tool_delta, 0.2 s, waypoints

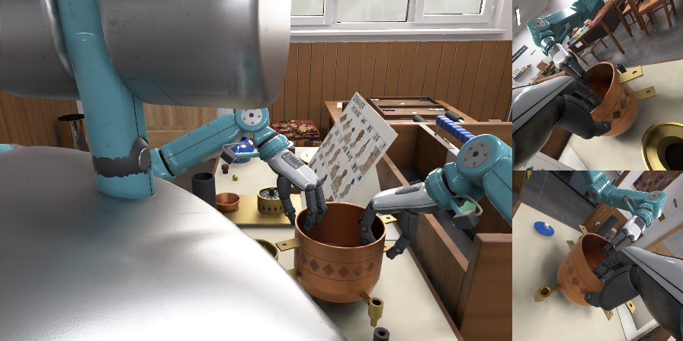R 211 394 574, -11 99 8, -79 -13 60, 18, tips 15 30 124, 24 64 125, 7 63 125. L 85 396 670, 11 99 -8, -79 14 60, 17, tips 15 -30 125, 24 -62 126, 7 -61 126. Base. Camera 529, 0 40 92, 100 1 0

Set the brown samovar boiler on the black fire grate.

R500500500499500500494t500503500i500496500m500495500 L500500500500500502491t500496500i500506500m500506500 B500500500
